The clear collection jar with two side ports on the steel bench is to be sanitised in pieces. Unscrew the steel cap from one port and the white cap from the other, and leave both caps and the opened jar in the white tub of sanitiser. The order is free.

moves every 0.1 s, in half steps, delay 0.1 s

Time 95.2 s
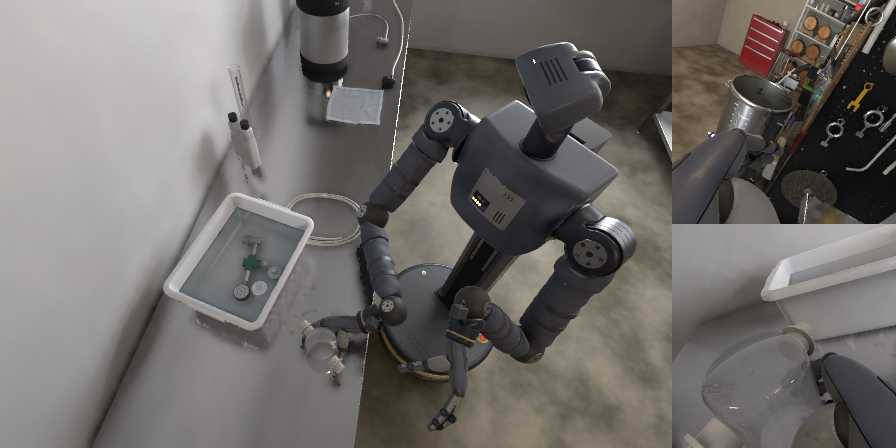C555 R493747318453559434418500558081t515497624i521593625m504592625r488592622l473588610e531730414 L545707286420549465460499592096t516513623i521394624m504394625r488393622l472398604e626745323

Rt501536498i499482500m500492499r500497500l500501500
Rt501534498m501490499r500496500
R500484500t501534497i500483499m501488499
R500460500i500482500
R500432500t500532498l500499500e483480492
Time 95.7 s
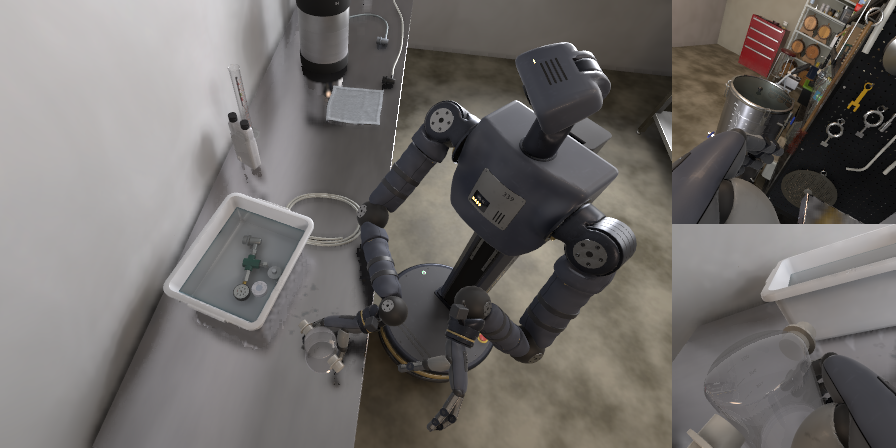C555 R493745318453559434418500557074t516502624i521590625m504592625r488592622l473589609e531729413 L545707286420549466460499592096t516513623i521394624m504394625r488393622l472398604e626745323

R500410500502498502500r500494500e476470485
R496396502517494508500e467458480
R493392505532488514500l500499500e460444475
R483402512542484515500e452438488
R471416524546480516500e448438503
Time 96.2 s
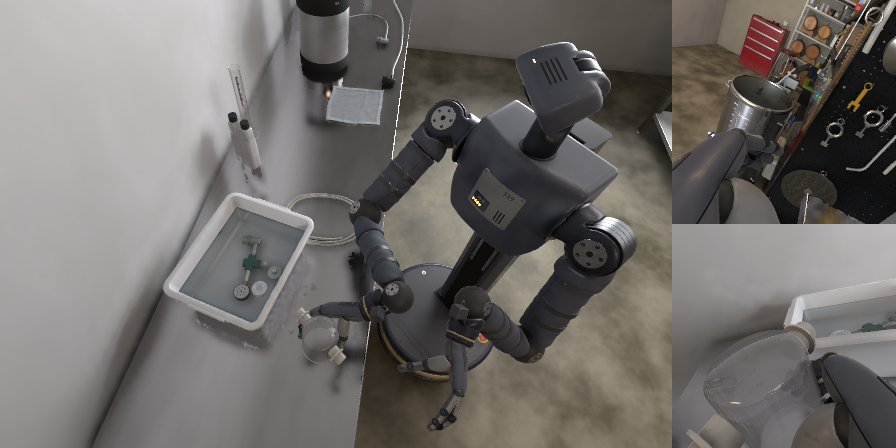C555 R492720319453566441415485551074t516502624i521590625m504592625r487592622l473588609e521716409 L545707286420549466460499592096t516513623i521394624m504394625r488393622l472398604e626745323

R462434535546478514500m500488499l500499500e446444521
R457448540546478512500
R453462542548476510500
R451470543547474508500
R451476543545474506500
